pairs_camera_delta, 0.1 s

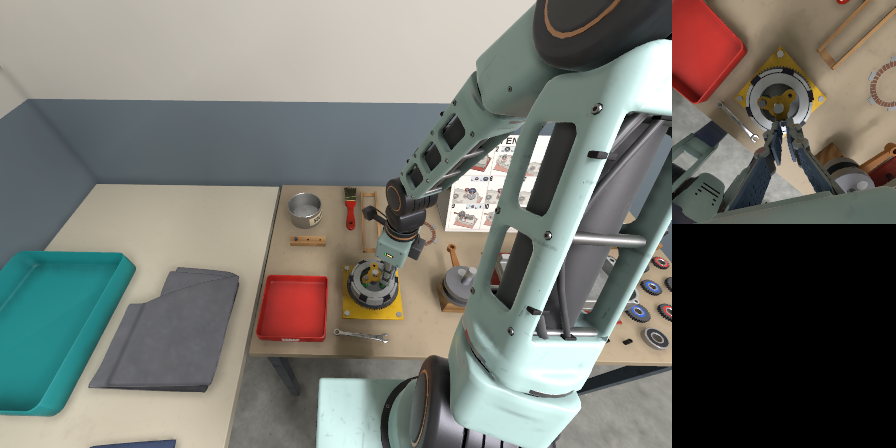R 128 126 712, 0 64 77, 51 -66 55, 9. Base. Camera 753, 0 -63 -77

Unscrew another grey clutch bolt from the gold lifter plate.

position x=+0 y=-2 z=+2 rotation rx=+0.5 ry=-17.4 rz=-21.3 grip=-2 | base forward=+0 left=+0 turn_left=+0.0
